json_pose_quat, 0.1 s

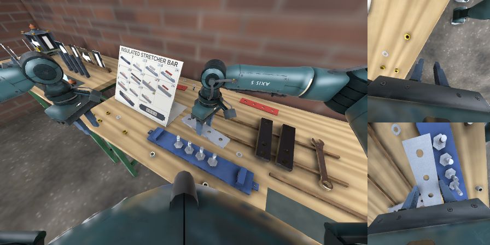R 425 -77 101, 0 0 -100, -73 69 0, 50. L 400 330 127, 1 0 -100, -98 21 -1, 26. Base. Head 0 46. Camera 110 0 453, 70 0 -72, 0 -100 0
{"right": {"position": [0.425, -0.077, 0.101], "rotation": [0.000, 0.396, -0.918, 0.000], "gripper": 0.050}, "left": {"position": [0.400, 0.330, 0.127], "rotation": [0.003, -0.629, 0.777, -0.001], "gripper": 0.026}, "base": [0.000, 0.000, 0.000], "head": [0.002, 0.801]}

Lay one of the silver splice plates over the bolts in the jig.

{"right": {"position": [0.410, -0.069, 0.105], "rotation": [0.000, 0.463, -0.887, 0.000], "gripper": 0.040}}
